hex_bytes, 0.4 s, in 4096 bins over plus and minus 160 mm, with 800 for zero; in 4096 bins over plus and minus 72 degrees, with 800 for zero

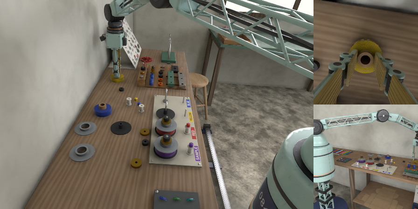R -208 557 1194, 0 100 0, 3 0 100, 39. Base. Camera 610, 3 55 84, 100 -6 0

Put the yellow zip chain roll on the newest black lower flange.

7E47E87C2800800800DEE800800800
